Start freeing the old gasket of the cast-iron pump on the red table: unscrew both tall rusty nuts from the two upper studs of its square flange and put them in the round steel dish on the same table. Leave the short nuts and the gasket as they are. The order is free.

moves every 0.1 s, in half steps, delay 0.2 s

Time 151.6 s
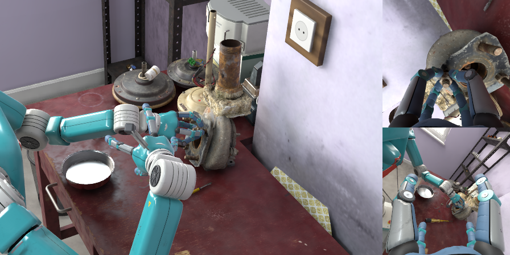C537 R483712517469529591595519526126t500427623i572500623m500572623r428500623e474757439 L516772605592532525481589458020t500516623i518500624m500483624r484500622e401778607

L498496496600534526500t500508500i506500499m500492500r493500500
L498496496602534527500i506500499
L500494497599534527500r495500501e516452563
L500496500601534529500i502500500
L499496499599534527500
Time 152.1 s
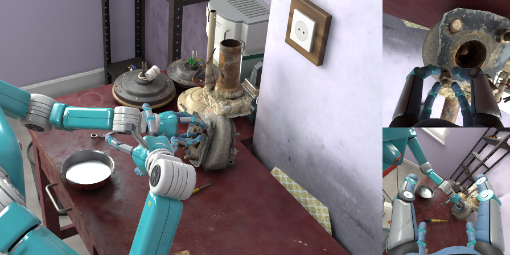C537 R483712518469529591595519526126t500427623i572500623m500572623r428500623e474757439 L516772605592531525460571558036t500524623i525500623m500476623r476500623e404768623

L497496497598534529500
L499496499599534530500
L499496499599534527500e520430532
L499496499599534527500
L499496499599534527500
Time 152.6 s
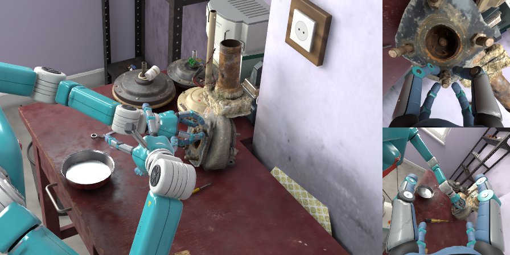C537 R483712518469529591595519526126t500427623i572500623m500572623r428500623e474757439 L516772605592531525480482596036t500525623i525500623m500475624r476500623e409752634

L499496499601534529500
L499496499601534529500
L500498497599534527500
L499498499599532527500e521430486
L499496499599532527500
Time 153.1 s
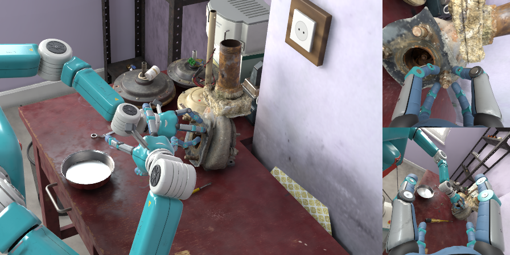C537 R483712518469529591595519526126t500427623i572500623m500572623r428500623e474757439 L516773605592531525520410539036t500525623i525500623m500475624r476500623e414733636

L500496497599534527500
L499498499601534529500
L497496497601532529500
L498496496599532527500m500502500r501500500
L497498497599534527500t500495500i496500500m500506500r505500500e514446448
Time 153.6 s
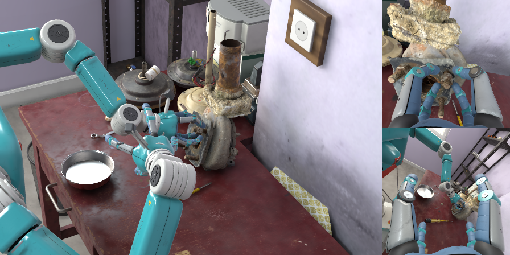C537 R483712518469529591595519526126t500427623i572500623m500572623r428500623e474757439 L516773605592531525540423450036t500525623i525500623m500475624r476500623e419715629

L499498499599534527500
L499496499572524519500t500495500i495500500m500506500r505500500
L499498499532510510500t500495500i495500500m500506499r506500499
Lt500496500i495500500m500506499r506500499
Lt500495500i495500500m500506500r505500500
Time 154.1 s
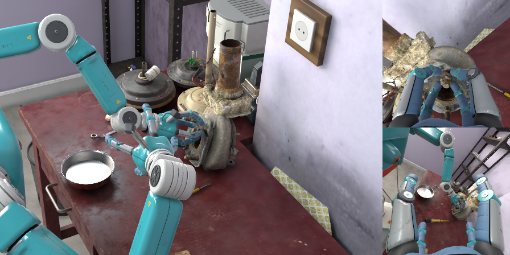C537 R483712518469529591595519526126t500427623i572500623m500572623r428500623e474757439 L516773606592532525531484406022t500518623i520500623m500483623r482500623e421705618

Lt500501500i495500500m500501500r502500500
Lt500501500i495500500m500500499r499500500
L499496499490496496500t500498499i499500499m500504498r502500499
L499498499453484487500t500493497i493500496m500511495r509500496
L499498499418474477500t500490496i489500494m500516494r514500494
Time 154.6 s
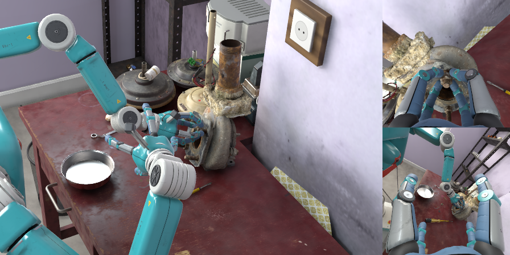C537 R483712517469529591595519526126t500427623i572500623m500572623r428500623e474757439 L516773605592532525533476409020t500517623i516500623m500483624r483500623e421705618

L499496499401468473500i488500494m500515493
L499496499401466473500
L497496500401466473500
L497496500402468471500
L499496501399468471500e486560528
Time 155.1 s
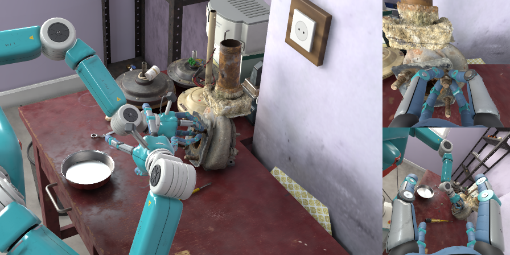C537 R483712518469529591595519526126t500427623i572500623m500572623r428500623e474757439 L516773605591532525539413470017t500515623i515500623m500485624r485500623e418719631

L499496501401466473500
L499496501401466473500
L499496501399466471500
L499496501399466471500
L499496501401466473500t500491496i487500494m501516492r514500493
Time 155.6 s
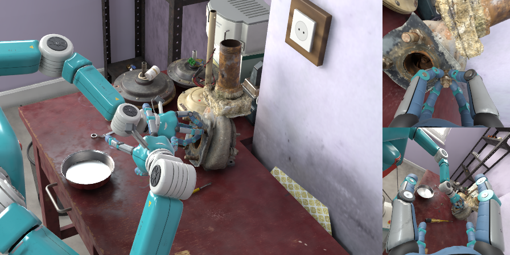C537 R483712518469529591595519526126t500427623i572500623m500572623r428500623e474757439 L516773605592532524505431572017t500515623i515500623m500485624r485500623e413737637

L500496500402466471500t500490495i486500493m501517491r515500492
L500496500399466471500t500489495i484500492m501519490r517500491e481564483
L499496501399466471500m501519490
L500496500399466471500m501519490
L500496500401466473500m501519490
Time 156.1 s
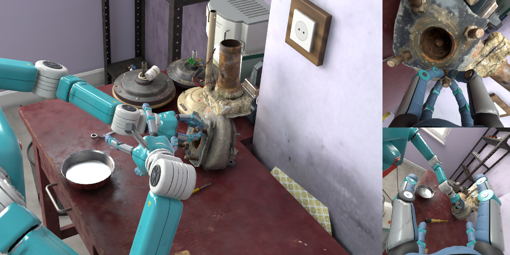C537 R483712517469529591595519526126t500427623i572500623m500572623r428500623e474757439 L516772605592532525468522592016t500514623i515500623m500485623r485500623e407756633

L500496500401466473500
L500496500402466471500
L500496500399466471500e485546448
L500496500399466471500
L500496500399466471500t500492496i488500494m501513493r511500494
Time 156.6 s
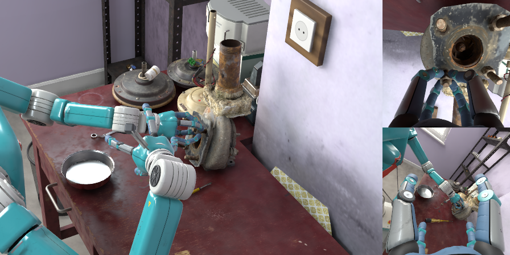C537 R483712517469529591595519526126t500427623i572500623m500572623r428500623e474757439 L516772605592532525461587531016t500515623i515500623m500485623r485500623e403771620

L499496499399466471500t500498499i496500499m500504499r503500499
L499496499421472477500t500501500i501500500m500499500r499500500
L499496499494498497500t500502500i502500500m500498500r498500500
L500496497566524516500t500503500i503500500m500497500r497500500e508482553
L500494497596534525500t500504500i503500500m500495500r495500500
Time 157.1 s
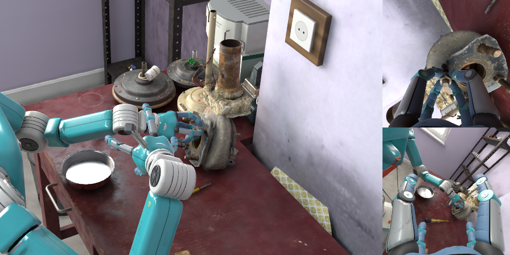C537 R483712517469529591595519526126t500427623i572500623m500572623r428500623e474757439 L515772605591532525479590463021t500517623i518500624m500483624r484500623e400778607

L500494497602534527500t500507500i507500499m500491499r492500500
L498494496601534529500m500493499
L499496499599534527500i504500499m500496499
L500496500599534527500i501500500m500499500e517442556
L499496499601534529500
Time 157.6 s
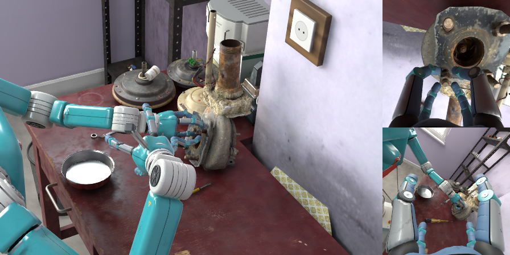C537 R483712518469529591595519526126t500427623i572500623m500572623r428500623e474757439 L516772605592531525460572557036t500524623i524500623m500475623r476500623e404768625

L499496499599534527500
L499498499599534527500
L499496499601534529500
L499496499599532527500e521428519
L499496499599532527500
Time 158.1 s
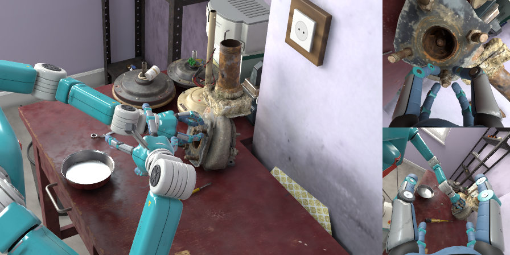C537 R483712518469529591595519526126t500427623i572500623m500572623r428500623e474757439 L515772605592531525484472595037t500525623i524500623m500475623r476500623e409750635

L500496500601534529500
L500496497601534529500
L499496499599534527500
L499496499599534527500
L499498499599532527500e519428476
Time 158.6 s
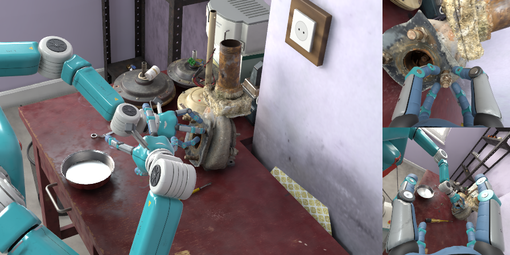C537 R483712518469529591595519526126t500427623i572500623m500572623r428500623e474757439 L515772605592531524524407530037t500525623i524500623m500475623r476500623e414731636

L498498496602532527500
L498496496602534527500
L497498497599534527500
L499498499601532529500t500494500i496500500m500505500r505500500
L500498497601532529500
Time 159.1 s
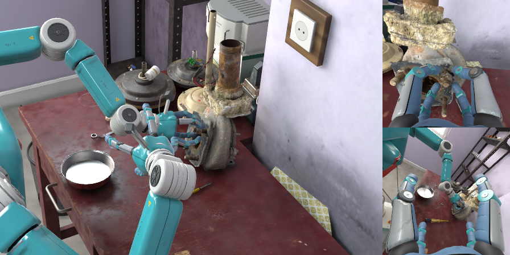C537 R483712518469529591595519526126t500427623i572500623m500572623r428500623e474757439 L515773605592531524539435434036t500524623i524500623m500475623r476500623e419713628

L499496499591530525500t500494500i496500500m500505500r505500500
L497496500552516514500t500494500i496500500m500505500r505500500
L499498499517504505500t500494500i496500500m500505500r505500500
L499498499t500494500i496500500m500505500r505500500
Lt500499499i496500500m500505500r506500500
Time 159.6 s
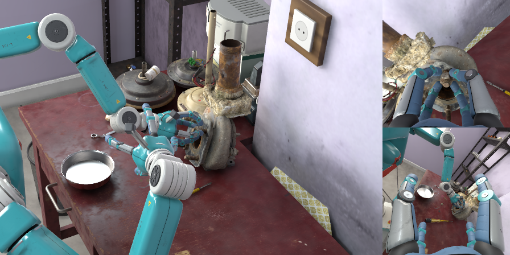C537 R483712518469529591595519526126t500427623i572500623m500572623r428500623e474757439 L515773605592531525531484406021t500516624i519500623m500482623r482500623e421705618

L497496500489498498500t500497499i499500500m500502499r502500499
L499496501453486487500t500493497i493500497m500508496r508500496
L499496501417472476500t500488494i487500493m500514492r514500492
L497496503401466473500t500487493i484500491m500518490r517500490
L497496503398466473500i485500492m500517491r516500491
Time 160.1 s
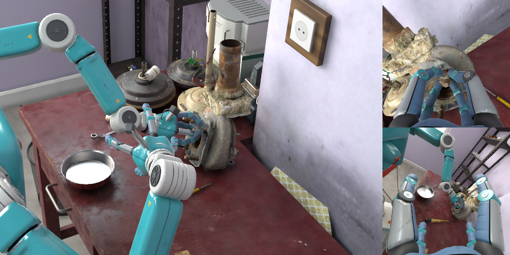C537 R483712518469529591595519526126t500427623i572500623m500572623r428500623e474757439 L515773605592531525539443427016t500514623i516500622m500484623r485500623e420709624

L497496503398466473500e484554542
L496496504399466471500i486500493
L496498504399466471500
L496498504398466473500
L496498504398466473500
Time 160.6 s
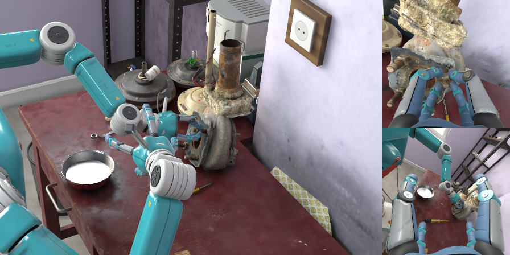C537 R483712517469529591595519526126t500427623i572500623m500572623r428500623e474757439 L515772605592531524530405509016t500513623i516500622m500484623r485500623e416725635

L496498504399466471500
L497500503399466471500e480568504
L497500503398464473500
L496500502398466473500
L496500502399466471500
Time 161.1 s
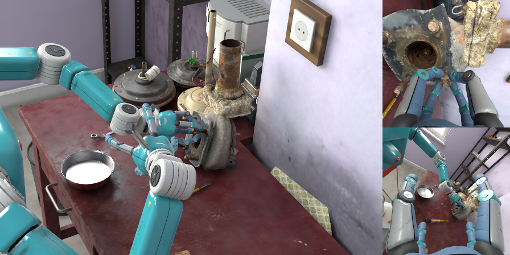C537 R483712517469529591595519526126t500427623i572500623m500572623r428500623e474757439 L515772605592532524493454588016t500513623i516500622m500484623r485500623e410744637

L497500500401466473500
L497498500398466473500
L497498500398466473500
L499498499401466473500e484556456
L499498499401466473500
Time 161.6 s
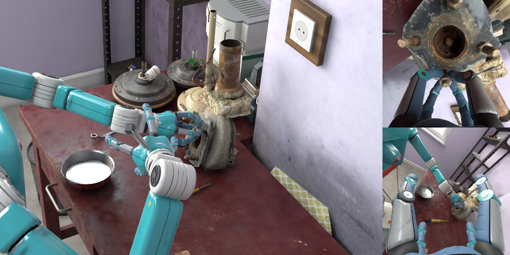C537 R483712517469529591595519526126t500427623i572500623m500572623r428500623e474757439 L515772605592532524461557572016t500513623i516500622m500484623r485500622e405763629

L499498499401466473500t500490495i488500494m500515493r512500494
L499496499401466473500t500492496i491500495m500512494r510500495
L500496497399466471500t500494497i493500497m500509496r508500497e488536435
L500496497401466473500t500498499i497500499m500503499r502500499
L499496499420472479500t500501500i501500500m500499500r499500500
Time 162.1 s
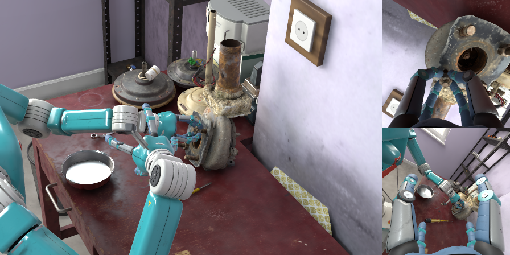C537 R483712517469529591595519526126t500427623i572500623m500572623r428500623e474757439 L515772605592531524473594480017t500514623i517500622m500484623r485500623e401776613

L499494499494498497500t500502500i502500500m500498500r498500500
L499494501566522516500t500503500i503500500m500497500r497500500
L499494501596532525500t500505500i504500500m500496500r496500500
L499496499601534529500t500510499i508500500m500494500r493500500e514460574
L499496499602536527500t500508499i506500500m500495500
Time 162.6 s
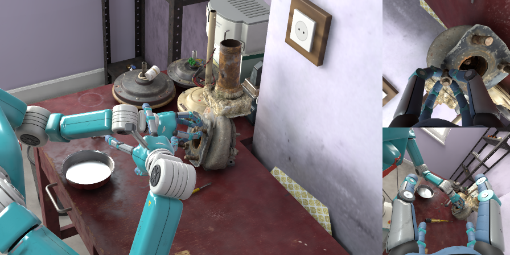C537 R483712518469529591595519526126t500427623i572500623m500572623r428500623e474757439 L515771605592531525466593510026t500519624i521500623m500480623r481500623e401775614

L499498501601534529500t500504500i503500501
L499498501599534527500
L500496500601534529500
L499496499601534529500
L499496499599534527500e519430536
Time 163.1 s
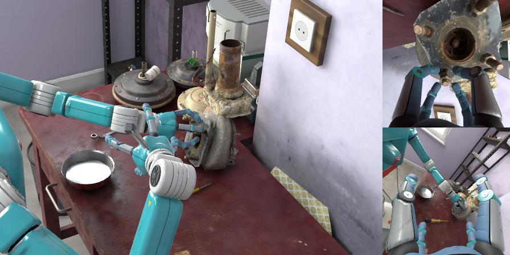C537 R483712518469529591595519526126t500427623i572500623m500572623r428500623e474757439 L515772605592531525464540584036t500525623i525500624m500476623r476500623e406761630

L497496500599534527500
L497496500599534527500
L499498499599534527500
L500496497599534527500
L500496497599532527500
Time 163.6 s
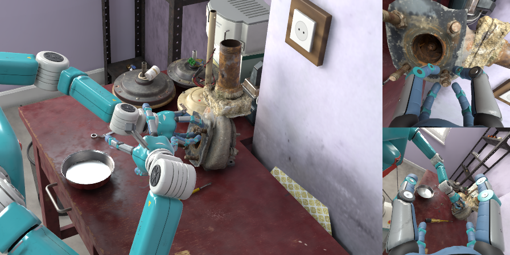C537 R483712518469529591595519526126t500427623i572500623m500572623r428500623e474757439 L515772605592531524497445584036t500525623i525500624m500476623r475500623e411743637

L499496499600534526500e521426492
L499496499602534527500
L499496499601532529500
L498498496599532527500
L497498497599534527500
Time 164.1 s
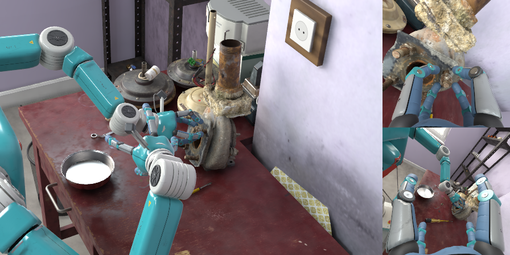C537 R483712518469529591595519526126t500427623i572500623m500572623r428500623e474757439 L515772605592531525535407489036t500525623i525500624m500476623r475500623e416723634

L499498499599534527500
L500498497599532527500t500494500i494500500m500505500r505500500e517442451
L499496499599532527500
L497496497591530525500t500494500i494500500m500505500r505500500
L499498499553518516500t500494500i494500500m500506500r505500500
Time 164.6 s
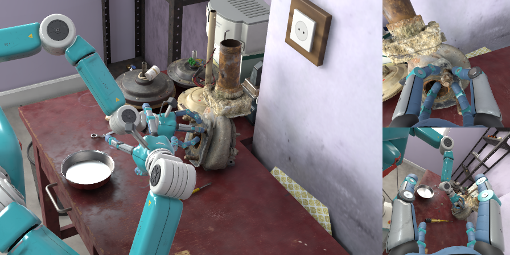C537 R483712517469529591595519526126t500427623i572500623m500572623r428500623e474757439 L515773605592531524536460416029t500521623i521500624m500478623r478500623e420707622

Lt500494500i494500500m500506500r505500500
Lt500496500i494500500m500506500r505500500
Lt500500499i493500499m500501499r506500500
L497498500490496496500t500497498i497500498m500504498r502500499
L499498501454484485500t500492496i491500495m500510495r508500496
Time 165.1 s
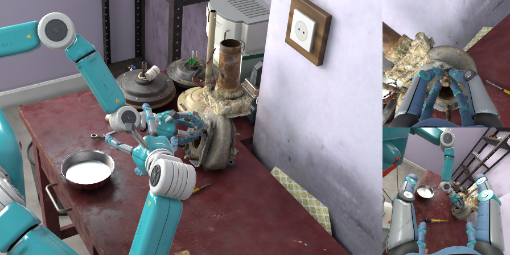C537 R483712517469529591595519526126t500427623i572500623m500572623r428500623e474757439 L515773605592532524531483406021t500517624i515500624m500482624r484500624e421704619

L499496501417472476500t500487494i486500492m500516492r514500492
L497496503401468473500t500486493i482500490m500520490r517500490
L497496503398466473500
L496496502400466474500i484500491m500518491e485556540
L496498502401466473500
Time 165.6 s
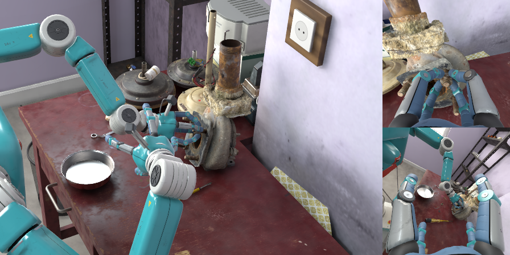C537 R483712518469529591595519526126t500427623i572500623m500572623r428500623e474757439 L515772605592532525539417461018t500515623i513500623m500484623r484500623e418715630

L497498500399466471500t500487494i486500492
L497498500399466471500
L497498500401468473500
L497498500399468471500e482564511
L497496500399466471500
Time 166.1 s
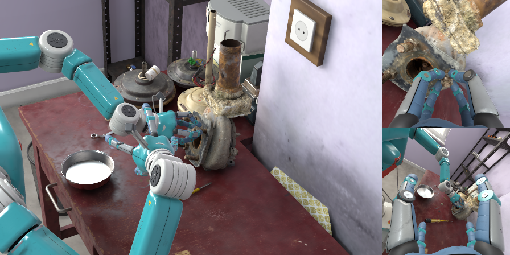C537 R483712517469529591595519526126t500427623i572500623m500572623r428500623e474757439 L515773605592532524517414548017t500514623i512500623m500484623r483500623e413734637

L497496500401466473500
L497496500401466473500m499518491r519500490
L499496501399466471500m498518491
L499496501401466473500m498518491
L499494501401466473500m498518491
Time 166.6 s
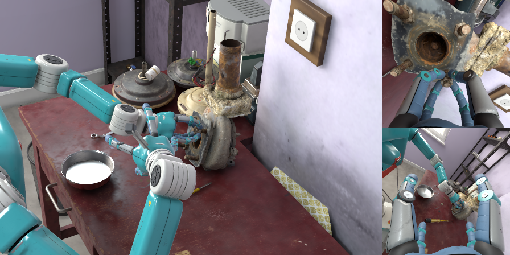C537 R483712517469529591595519526126t500427623i572500623m500572623r428500623e474757439 L515773605592532524477492597017t500514623i512500623m500484623r483500623e408753635

L499494501402466471500m498518491
L499494501401464473500i486500493m498518491e484554456
L499494501399464471500m498518491
L499494501399466471500t499488494m497518491
L499496501401466473500t499488494m497518490
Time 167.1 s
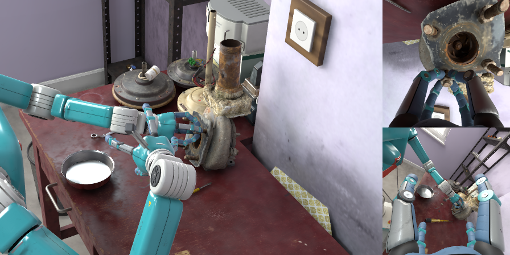C537 R483712517469529591595519526126t500427623i572500623m500572623r428500623e474757439 L515772604592532524460578548017t500514623i512500623m500484624r484500623e403769623

L499496501401466473500t500491496i490500495m498513494r513500494
L499496501401466473500t500497499i497500499m499504499r504500499e489530434
L497496503420472479500t500501500i501500500m500499500r499500500
L499496504494496497500t500502500i502500500m500498500r498500500
L499496504566522516500t500503499i502500499m500497499r496500499
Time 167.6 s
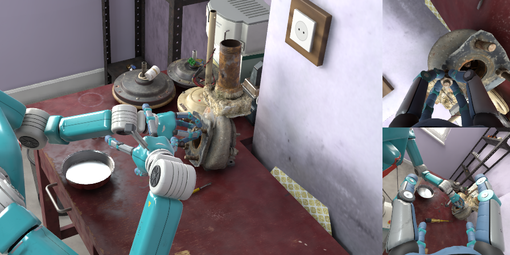C537 R483712517469529591595519526126t500427623i572500623m500572623r428500623e474757439 L515771604592532524481588457021t500516624i515500624m500482624r483500623e400779606

L499494501596532525500t500504499i503500499m500496499r495500500
L500496497602534527500t500508499i508500498m500493499r492500500e515460573
L500496497603536529500t500506500i507500498m500495500r495500500
L499496499603536529500r497500500
L498494496601534529500i502500500
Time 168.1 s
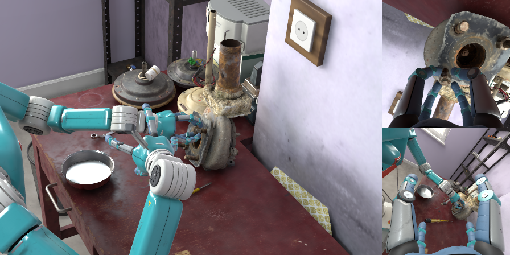C537 R483712518469529591595519526126t500427623i572500623m500572623r428500623e474757439 L515772605592531525460578548035t500524623i524500622m500476623r476500623e402771623

L500494497601534529500i500500501
L499496499601534529500e519432541
L499498499601534529500
L499496499601534529500
L499496499601534529500
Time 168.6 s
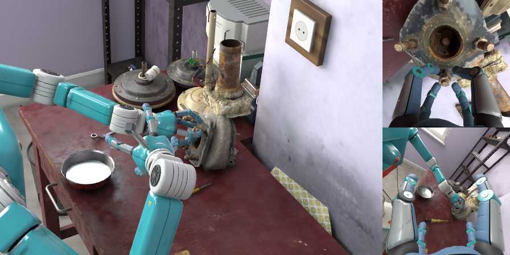C537 R483712518469529591595519526126t500427623i572500623m500572623r428500623e474757439 L515772605592531525476491597036t500524623i525500623m500475623r475500623e407754634

L499496499599534527500
L499496499599534527500e522426506
L500496497601534529500
L499496499599532527500
L499498499599534527500
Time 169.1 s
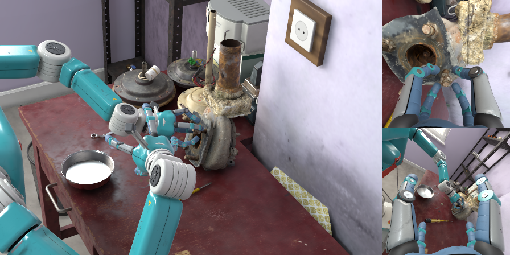C537 R483712518469529591595519526126t500427623i572500623m500572623r428500623e474757439 L515772605592531525513418556036t500524623i525500623m500475623r475500623e413734637

L499498499599534527500
L499496499599532527500e520432469
L498496496601532529500
L498496496599532527500
L497498497602534527500t500494500i495500500m500505500r505500500
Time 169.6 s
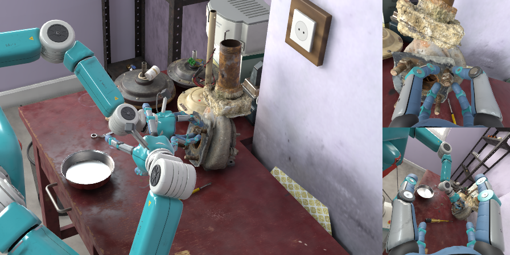C537 R483712517469529591595519526126t500427623i572500623m500572623r428500623e474757439 L514772605592531525540422451036t500524623i525500623m500475623r475500623e418716631

L499498499601534529500
L499498499591530525500t500494500i494500500m500505500r505500500
L499496499555518514500t500494500i494500500m500505500r505500500
Lt500494500i494500500m500505500r505500500
L499498499t500494500i494500500m500505500r505500500
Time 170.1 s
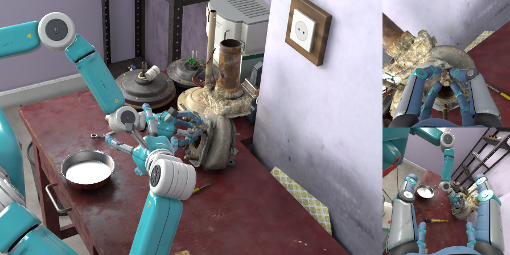C537 R483712517469529591595519526126t500427623i572500623m500572623r428500623e474757439 L514772605592531524530484406022t500516624i518500624m500481623r481500623e421705619

Lt500500499i494500500m500506500r500500499
L499498501489496498500t500498499i498500499m500502499r502500499
L499498501453484487500t500493496i491500495m500507496r509500496
L499498499417472479500t500488494i486500492m500512493r515500493e491536543
L499498501402468474500t500489495i487500493r513500494
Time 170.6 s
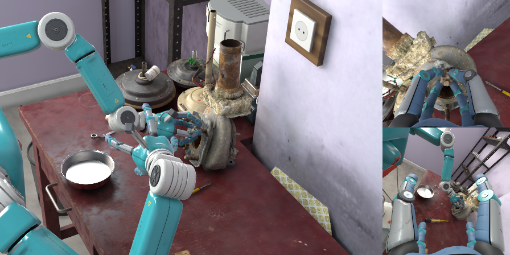C537 R483712517469529591595519526126t500427623i572500623m500572623r428500623e474757439 L514773605592531525536459416017t500515624i516500624m500485623r483500623e420706622

L497498500401468473500t500488495i486500493m500513494r514500494
L496496502399466471500t500488494i484500492m500514493r515500493
L497498503401466473500t500487494i483500491m500516492r517500492
L497498503401466473500t500487493m500516491
L497498503399466471500
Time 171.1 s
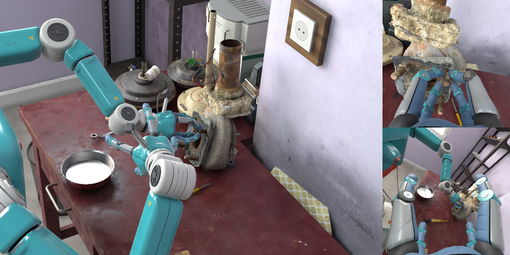C537 R483712517469529591595519526126t500427623i572500623m500572623r428500623e474757439 L514772605592532525533406500016t500514623i515500623m500485623r484500623e416722634

L497498503399466471500e480568517
L497498503401466473500
L499498501401466473500
L497498500399466471500
L497498500401466473500e481568491
